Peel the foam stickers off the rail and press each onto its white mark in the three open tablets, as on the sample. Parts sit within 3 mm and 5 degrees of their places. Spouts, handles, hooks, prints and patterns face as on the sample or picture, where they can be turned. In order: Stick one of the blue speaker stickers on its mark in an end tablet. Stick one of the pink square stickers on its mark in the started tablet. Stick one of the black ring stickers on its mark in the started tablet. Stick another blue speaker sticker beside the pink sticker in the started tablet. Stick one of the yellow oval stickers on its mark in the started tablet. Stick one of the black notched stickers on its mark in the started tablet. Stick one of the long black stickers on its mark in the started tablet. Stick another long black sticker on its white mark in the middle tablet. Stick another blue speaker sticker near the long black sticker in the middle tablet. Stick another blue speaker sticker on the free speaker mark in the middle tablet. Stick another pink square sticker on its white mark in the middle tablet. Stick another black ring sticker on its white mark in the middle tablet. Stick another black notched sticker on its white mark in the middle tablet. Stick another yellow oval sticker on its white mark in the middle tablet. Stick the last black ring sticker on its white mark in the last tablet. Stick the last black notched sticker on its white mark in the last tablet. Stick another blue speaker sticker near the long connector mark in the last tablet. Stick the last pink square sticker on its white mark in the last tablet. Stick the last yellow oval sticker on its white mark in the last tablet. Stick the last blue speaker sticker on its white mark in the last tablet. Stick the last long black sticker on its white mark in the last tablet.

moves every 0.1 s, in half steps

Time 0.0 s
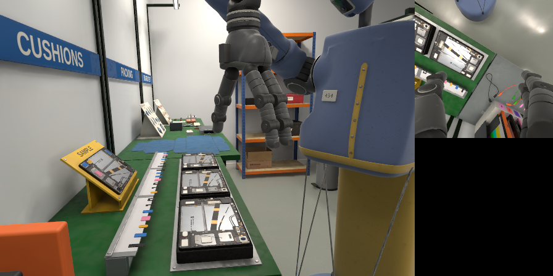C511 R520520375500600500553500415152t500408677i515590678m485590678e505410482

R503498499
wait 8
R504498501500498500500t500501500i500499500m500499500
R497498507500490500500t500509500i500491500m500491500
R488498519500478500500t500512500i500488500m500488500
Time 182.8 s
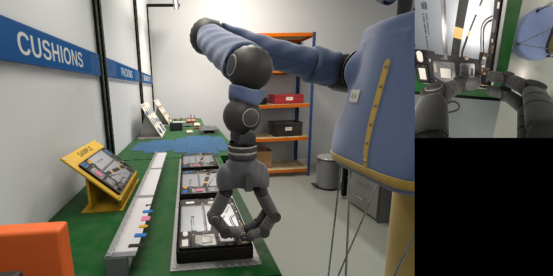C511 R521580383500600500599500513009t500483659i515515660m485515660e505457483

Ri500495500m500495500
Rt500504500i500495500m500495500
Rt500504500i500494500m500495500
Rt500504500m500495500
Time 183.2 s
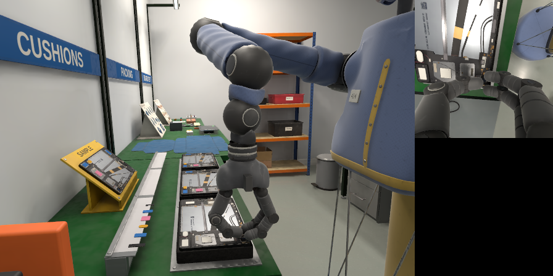C511 R521580383500600500599500513000t500488659i515508661m485509660e505457483

Rt500505500m500497500
R503500499t500502499i500498499m500499499
Rt500501498i500498499m500498499
R501502498t500501499
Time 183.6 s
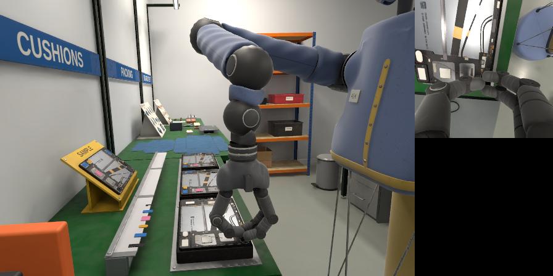C511 R521580383500600500599500513000t500491658i515506660m485506659e505457482

R501504498t500501499
R503508499
R503512499
R502518501
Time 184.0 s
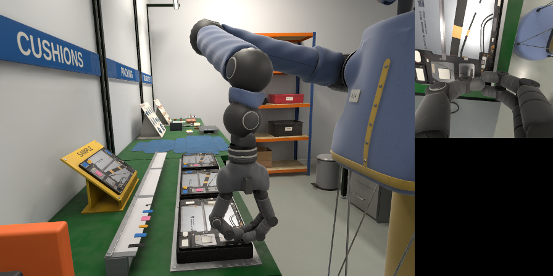C511 R521582382500600500599500513000t500491657i515505659m485505659e505458482

R502522501e498510499
hold
hold
hold
R502502501
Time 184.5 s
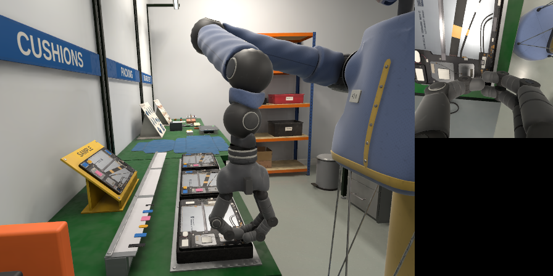C511 R521582382500600500599500513000t500490656i515506658m485506658e506457482

R499486502500498500500t500499502i500502502m500502502
R491476507500490500500t500496501i500506501m500506501
R478472517500480500500t500493501i500509501m500509501
R454476534499464502500
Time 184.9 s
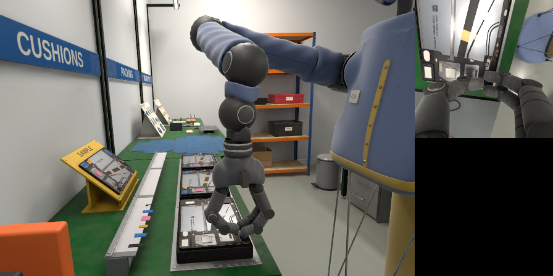C511 R518578384501600500598499521001t500487658i515511660m485511660e506454485

R430482547498448499500
R414486559498438499500
R405490566498432499500e501470556
R407492566498428499500e507462548
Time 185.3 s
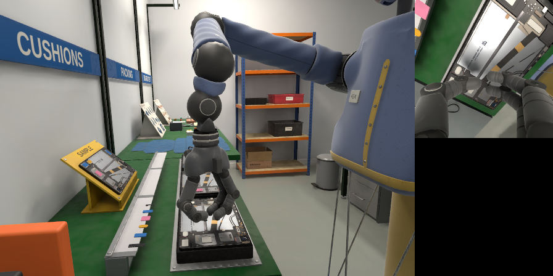C511 R500575397502600499578499562009t500484659i515515660m485515660e506447498

R406492564499428502500e512454535
R406492564499428502500e513460527
R406494564500428500500e510472523
R408498563500432500500e506482517
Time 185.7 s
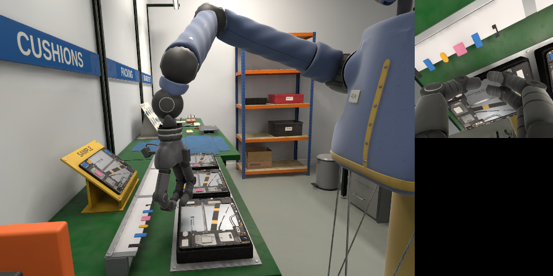C511 R478574412503600500533499594009t500484659i515515661m485515660e509438505

R414498559500438500500e505486509
R431498548500448500500e504490501
R456498530499464502500e499502502
R477498515499480502500e494514504
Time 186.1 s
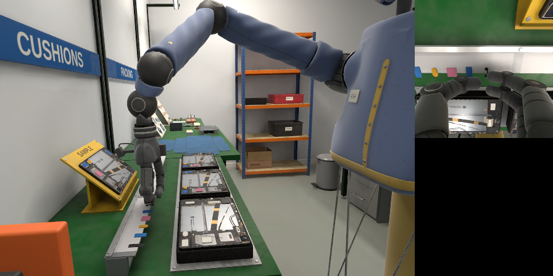C511 R463575423504600500494500600009t500484659i515515661m485515660e510435507

Re493516502
R500500500502498501500
hold
R503498497
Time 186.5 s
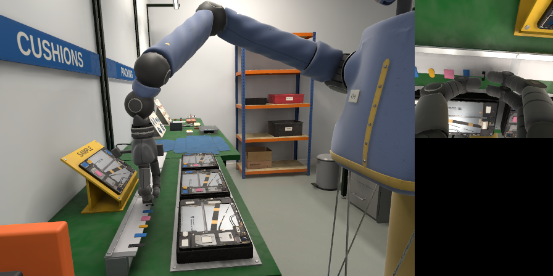C511 R461575423504600501491500600009t500484659i515515661m485515660e509436507

R503500497
R501508496499500502500
R499514497
R499516497501502503500
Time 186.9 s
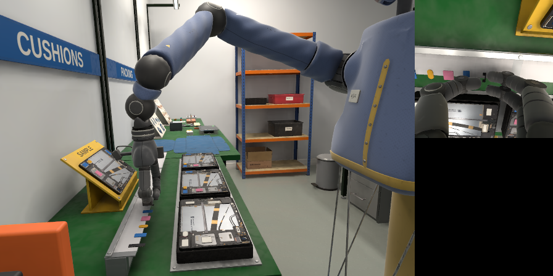C511 R461577423503600500491500600009t500484659i515515661m485515660e509438507

R500514496
R501510496
R503504499
hold
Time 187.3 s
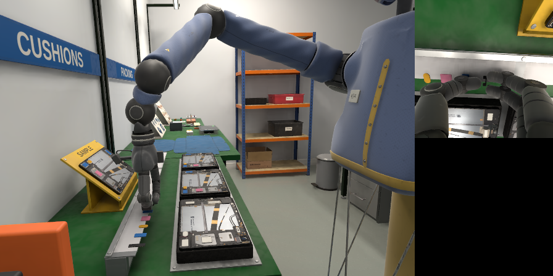C511 R461579423502600501492499600009t500484659i515514660m485515660e508439506

hold
Rt500506500i500495500m500495500
hold
Rt500505500i500495500m500495500
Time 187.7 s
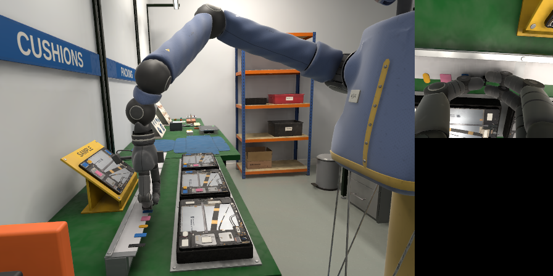C511 R461579423502600501492499600000t500489659i515512660m485512661e508439506

Rt500504500i500501500m500500499
Rt500500499i500499499m500498498
hold
R503496499
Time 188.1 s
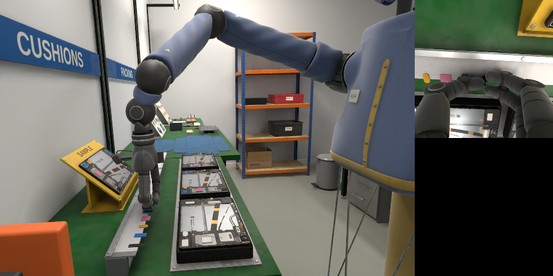C511 R461579423502600501492499600001t500488658i515512659m485511660e508439506

R503488499
R508480497500504500500t500501499m500499500
R517478490500512500500
R536480480500526500500
